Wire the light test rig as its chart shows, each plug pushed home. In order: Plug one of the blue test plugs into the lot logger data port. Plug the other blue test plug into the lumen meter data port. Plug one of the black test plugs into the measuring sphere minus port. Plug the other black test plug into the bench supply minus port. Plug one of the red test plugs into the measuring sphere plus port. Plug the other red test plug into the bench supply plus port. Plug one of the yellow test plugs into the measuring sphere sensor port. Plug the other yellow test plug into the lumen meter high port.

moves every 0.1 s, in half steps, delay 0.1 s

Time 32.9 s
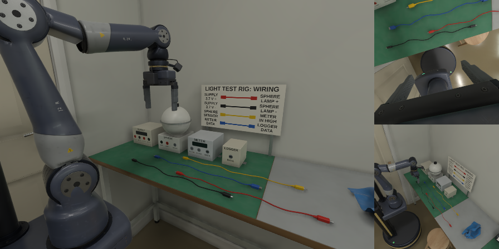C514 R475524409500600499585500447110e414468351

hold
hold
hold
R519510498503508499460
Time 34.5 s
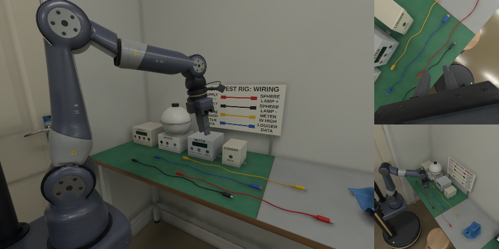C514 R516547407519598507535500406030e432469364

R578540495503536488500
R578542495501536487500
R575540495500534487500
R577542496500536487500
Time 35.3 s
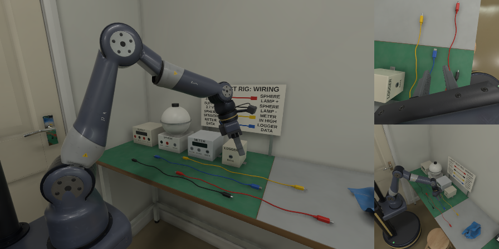C514 R550566404537593493482500402030e458478375

R559564497497536488500
R544570496495534487500
R529574498494532489500
R513566500495524491500
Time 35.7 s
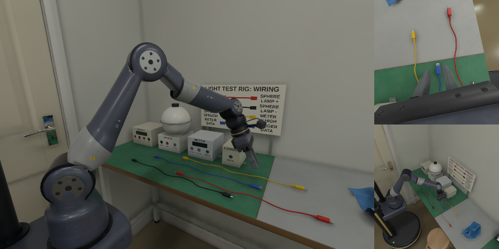C514 R562578404540590481458500409030e472488383

R504552500498516495500
R498528499499508497500
hold
R498498499
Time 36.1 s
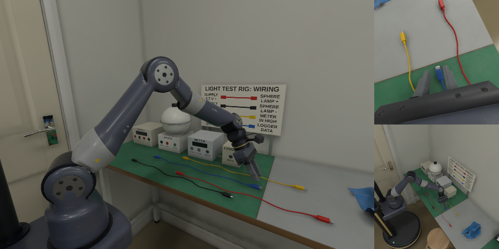C514 R565592404541587472444500417030e478494387

hold
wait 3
R496498498
hold
hold
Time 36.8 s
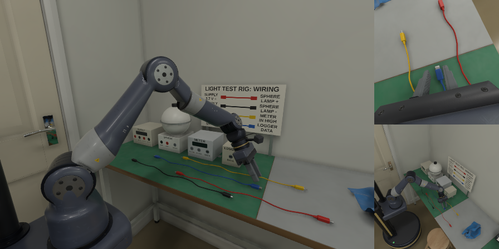C514 R565592403541587472444500417030e478494387

hold
R495512502
R491526505
R491532505
R495532502
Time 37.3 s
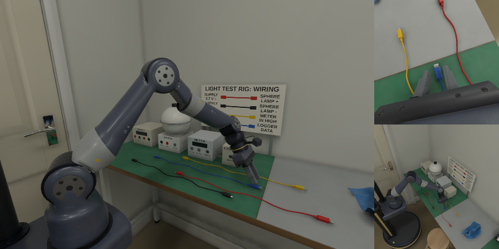C514 R564595404541587472444500417030e478495388

R498524499
R500516500
R498508499
hold
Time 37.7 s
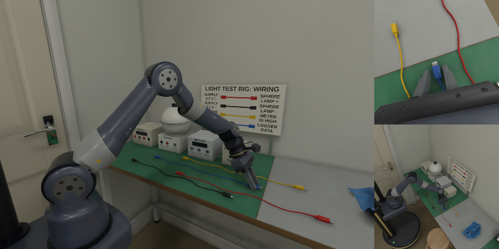C514 R563600404541587472444500417030e480497389

hold
R498498499501500498470
hold
hold
hold
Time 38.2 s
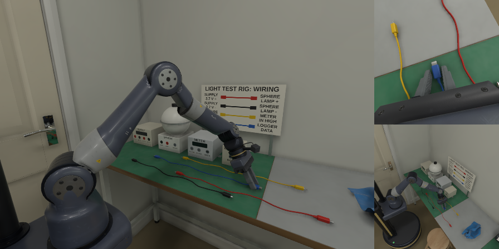C514 R563601404542586472444500417021e480497389

hold
hold
R501494498500498500500
R501476498500494500500
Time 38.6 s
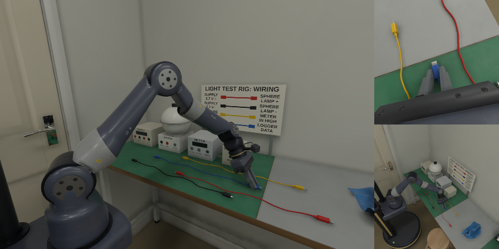C514 R563600404542586472444500417016e480497389

R498458499500486500500
R498452499500476500500
R498452499500466500500
R498454499500464500500
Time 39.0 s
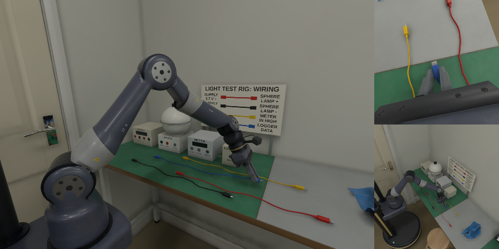C514 R563592404545586478457500410016e476492386

R497454501500462500500
R492456507500462500500
R489460515500462500500
R484468524500462500500
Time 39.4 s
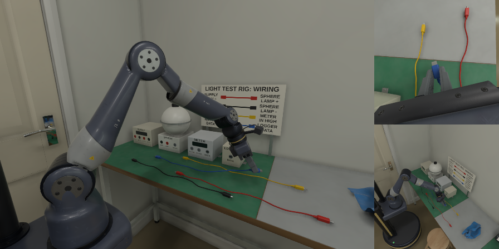C514 R562584405549587490481500402016e470485381

R479478530500462500500
R475482535500462500500
R475484535500462500500
R477488535500462500500
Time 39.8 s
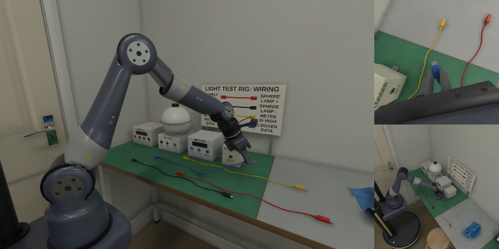C514 R558578413550587507513500401016e464481378

R476488537500462500500
R476490537500462500500
R476490537502462501500
R476492537502460501500
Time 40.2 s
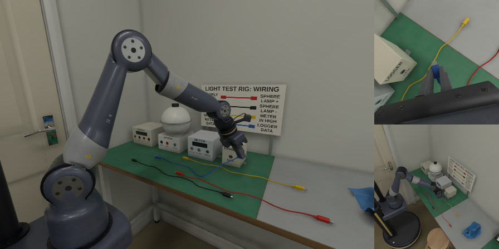C514 R553576421546587520541500409016e462480378

R476494537500460500500
R476496537500462500500
R476498537500462500500
R479500539500462500500
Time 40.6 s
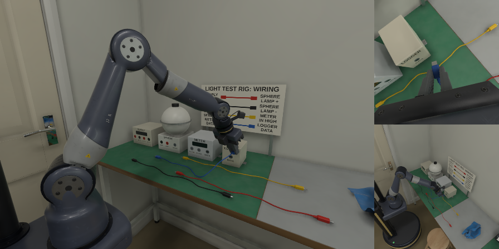C514 R547575429537587533566500425016e461479378

R484502539500462500500
R496504538500466500500
R506504534500474500500
R508502521
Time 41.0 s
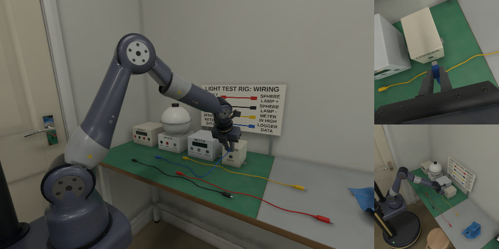C514 R545575438527587541583500445016e463481380

R502500505503496499500
hold
R499498497500500500500
hold
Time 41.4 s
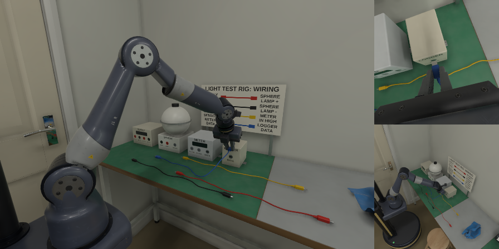C514 R546576440526586543585501448016e466483381

hold
R496516498
R494532499
R493540501
